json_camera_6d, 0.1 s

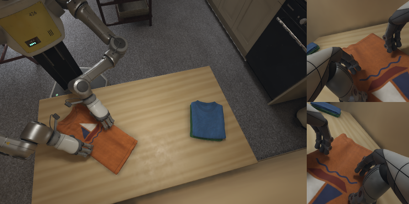R -345 214 820, 12 30 95, 88 41 -24, 53, tips 13 16 134, 25 86 135, 7 86 135, -11 86 132. L -275 115 870, -8 59 80, -81 -51 29, 54, tips 13 -15 134, 25 -86 136, 6 -86 135, -11 -86 131. Base. Camera 871, 0 -45 -89
{"right": {"position": [-0.345, 0.214, 0.820], "rotation": [0.464, -0.859, 0.218, 0.878, 0.413, -0.242], "gripper": 0.053, "thumb": [0.013, 0.016, 0.134], "index": [0.025, 0.086, 0.135], "middle": [0.007, 0.086, 0.135], "ring": [-0.011, 0.086, 0.132]}, "left": {"position": [-0.275, 0.115, 0.870], "rotation": [-0.579, 0.627, -0.522, -0.811, -0.508, 0.290], "gripper": 0.054, "thumb": [0.013, -0.015, 0.134], "index": [0.025, -0.086, 0.136], "middle": [0.006, -0.086, 0.135], "ring": [-0.011, -0.086, 0.131]}, "base": [0.000, 0.000, 0.000]}

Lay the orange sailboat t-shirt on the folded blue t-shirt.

{"right": {"position": [-0.345, 0.219, 0.831], "rotation": [0.464, -0.858, 0.219, 0.878, 0.413, -0.243], "gripper": 0.054, "thumb": [0.013, 0.016, 0.134], "index": [0.025, 0.086, 0.135], "middle": [0.007, 0.086, 0.135], "ring": [-0.011, 0.086, 0.132]}, "left": {"position": [-0.275, 0.120, 0.880], "rotation": [-0.578, 0.627, -0.523, -0.812, -0.507, 0.290], "gripper": 0.054, "thumb": [0.013, -0.015, 0.134], "index": [0.025, -0.086, 0.136], "middle": [0.006, -0.086, 0.135], "ring": [-0.011, -0.087, 0.131]}, "base": [0.000, 0.000, 0.000]}
